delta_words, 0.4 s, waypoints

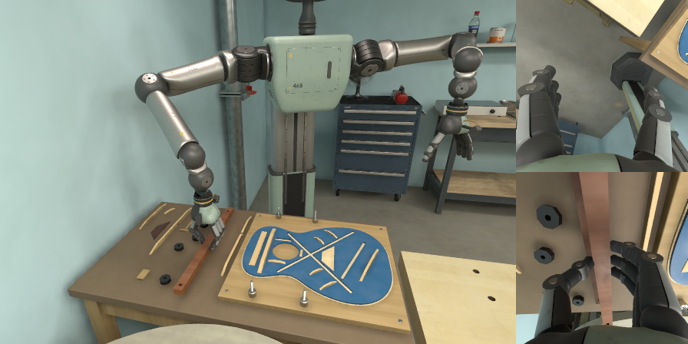R -185 616 829, 0 100 1, 97 0 -24, 21, tips 0 -20 144, 23 18 146, 0 19 146, -23 19 146. L 643 394 983, 0 100 1, -98 1 -17, 126, tips 0 76 145, 23 -74 147, 0 -74 147, -23 -74 147. Base. Camera 670, -1 41 91, 100 3 0

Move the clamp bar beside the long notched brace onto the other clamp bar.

R left 16 down 10 away 4 tipaway 0 close 15t500518492i500489496m500489496r500490497 L near 1 B500500500
